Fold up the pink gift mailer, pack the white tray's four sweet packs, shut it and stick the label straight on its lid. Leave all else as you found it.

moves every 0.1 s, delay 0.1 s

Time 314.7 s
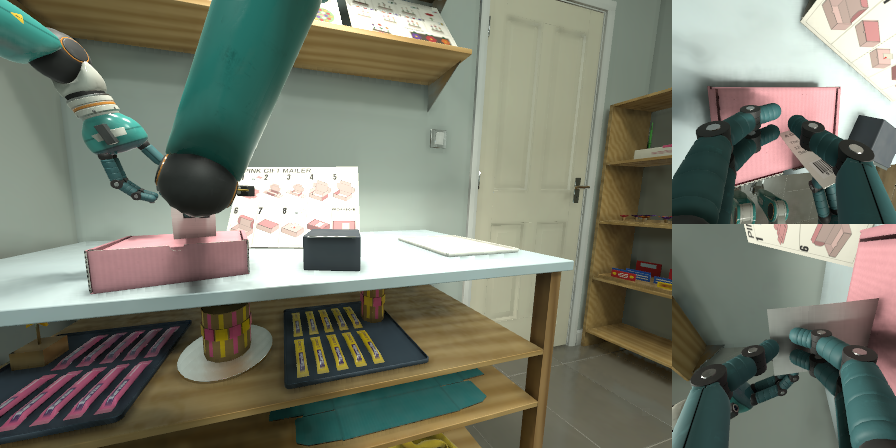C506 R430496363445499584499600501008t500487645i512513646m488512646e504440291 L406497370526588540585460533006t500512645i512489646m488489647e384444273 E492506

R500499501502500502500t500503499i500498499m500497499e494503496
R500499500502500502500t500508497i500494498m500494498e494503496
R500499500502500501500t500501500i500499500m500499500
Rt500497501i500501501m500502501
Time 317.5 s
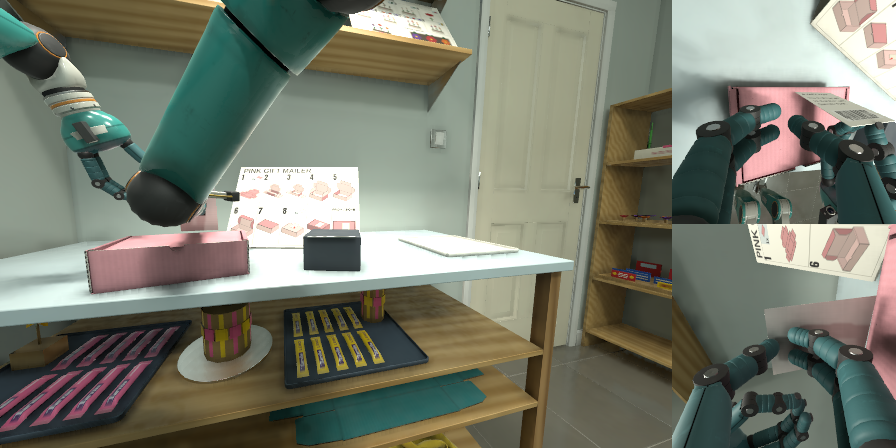C506 R424496375459492591494600506008t500487646i512512647m488511646e500455294 L400497368526588540585460533006t500512645i512489646m488489647e381444270 E492506

hold
hold
R500499500
hold
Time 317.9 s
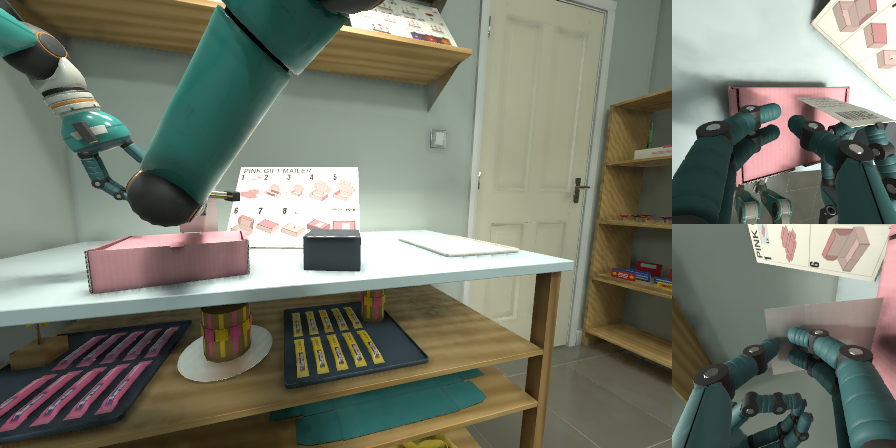C506 R424496375459492591494600506008t500487646i512512647m488511646e501455294 L400497368526588540585460533006t500512645i512489646m488489647e381444270 E492506

hold
hold
hold
hold
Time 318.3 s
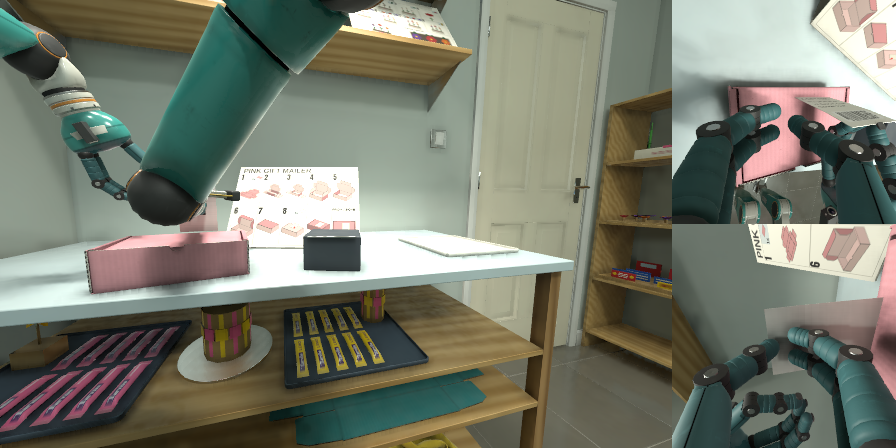C506 R424496375459492591494600506008t500487646i512512647m488511646e501455294 L400497368526588540585460533006t500512645i512489646m488489647e381444270 E492506

R500502500
R501503499500499500500e503502504
R501504499e506503506
R501504499500499500500e506503506
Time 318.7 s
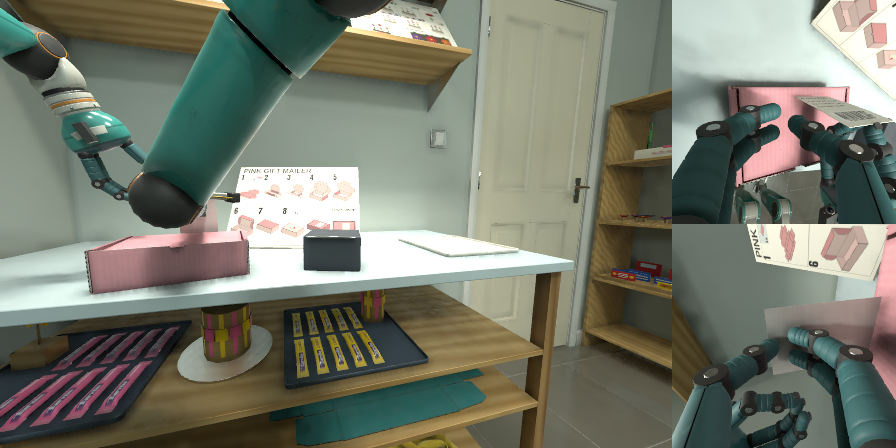C506 R424497374458492591494600506008t500487646i512512647m488511646e502456295 L400497368526588540585460533006t500512645i512489646m488489647e381444270 E492506

R502505495
R504503490
R506504487
R506505487
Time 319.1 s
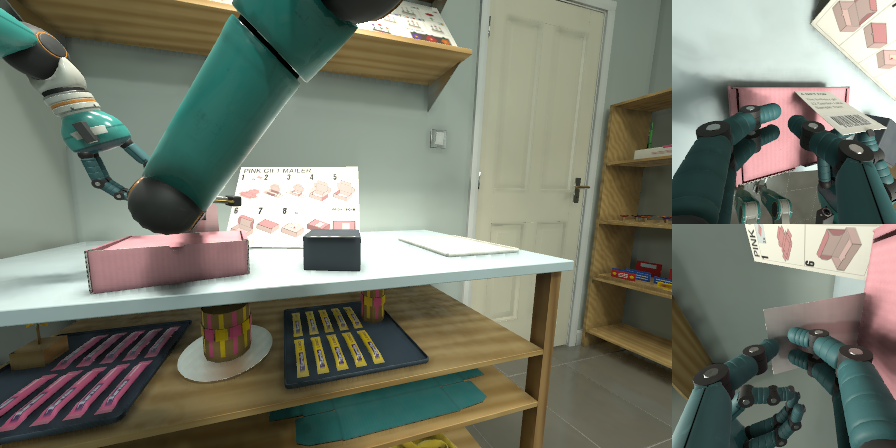C506 R426499371458492590494600506008t500487646i512512647m488511646e503455296 L400497368526588540585460533006t500512645i512489646m488489647e381444270 E492506

R506506488499500499500
R505506488
R505506488498500499500
R505508488497500499500
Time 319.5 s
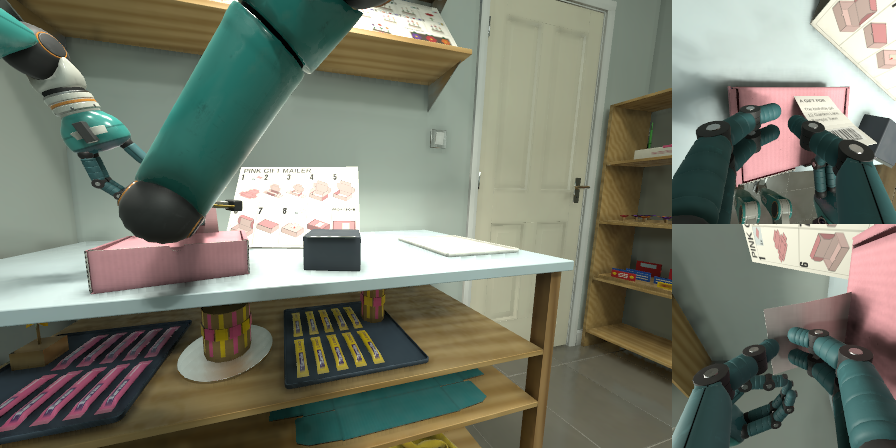C506 R428501365458495590496600504008t500487646i512512647m488511646e504452296 L400497368526588540585460533006t500512645i512489646m488489647e381444270 E492506

R505508489497500499500
R505508490496500498500
R505508490495500497500
R505509490494500497500e500491497
